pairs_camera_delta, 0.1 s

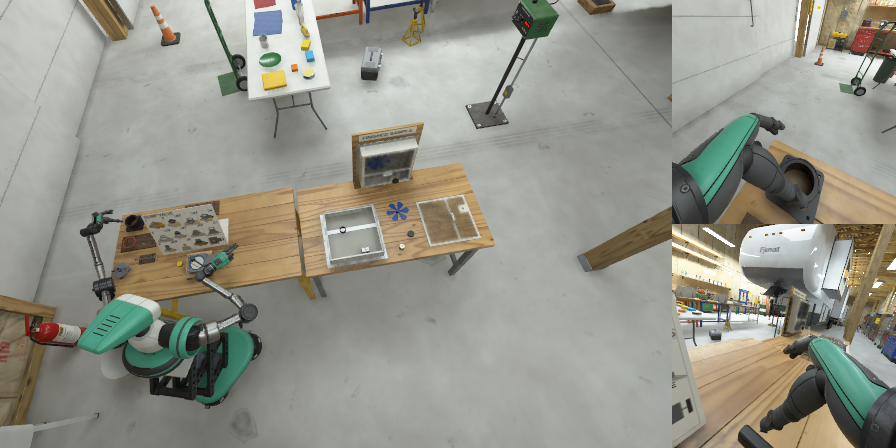R -632 160 1791, 21 -28 94, 75 -58 -34, 96, tips 15 -12 123, 23 106 124, 7 106 125, -10 40 66, -21 39 60. L -1405 -47 1930, 43 -12 89, 79 52 -32, 96, tips 15 12 123, 24 -105 124, 6 -106 125, -10 -40 66, -22 -39 60. Base. Camera 1757, -7 -45 -89

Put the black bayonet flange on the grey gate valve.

R: position x=+0 y=+0 z=+0 thumb thumb_x=+0 thumb_y=+0 thumb_z=+0 index index_x=+0 index_y=+0 index_z=+0 middle middle_x=+0 middle_y=+0 middle_z=+0 ring ring_x=+0 ring_y=+0 ring_z=+0 little little_x=+0 little_y=+0 little_z=-1 | L: position x=+25 y=+4 z=+33 rotation rx=+0.0 ry=+0.5 rz=+0.0 thumb thumb_x=+0 thumb_y=+0 thumb_z=+0 index index_x=-1 index_y=+0 index_z=+0 ring ring_x=+0 ring_y=+0 ring_z=+0 little little_x=+1 little_y=+0 little_z=+0 | base forward=+0 left=+0 turn_left=+0.0
